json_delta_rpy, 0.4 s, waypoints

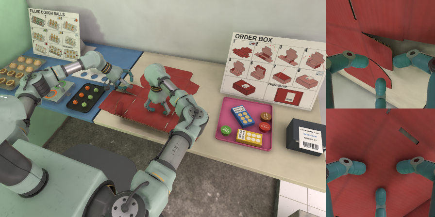R 576 -44 805, 0 0 -100, -100 -1 0, 52, tips 0 -33 134, 31 17 134, -29 17 135. L 665 167 833, 25 -53 -81, -33 74 -59, 41, tips 0 29 133, 25 -14 133, -24 -14 132. Base. Camera -17 -370 1593, 58 30 -76, 37 -92 -8

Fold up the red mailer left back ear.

{"right": {"position": {"x": -2.9, "y": -1.8, "z": -21.6}, "rotation": {"roll": -0.1, "pitch": 0.0, "yaw": -0.1}, "grip": 0.55, "thumb": {"thumb_x": 0.0, "thumb_y": -1.1, "thumb_z": 1.0}, "index": {"index_x": 15.9, "index_y": 6.6, "index_z": 8.0}, "middle": {"middle_x": -18.8, "middle_y": 6.1, "middle_z": 7.0}}, "left": {"position": {"x": -1.5, "y": -29.9, "z": 23.8}, "rotation": {"roll": -5.8, "pitch": -1.8, "yaw": 0.1}, "grip": 0.25, "thumb": {"thumb_x": 0.0, "thumb_y": -9.0, "thumb_z": -2.0}, "index": {"index_x": 0.1, "index_y": 0.0, "index_z": -0.1}, "middle": {"middle_x": -0.2, "middle_y": -0.1, "middle_z": 0.1}}, "base": {"forward": 0.0, "left": -0.2, "turn_left": 0.0}}
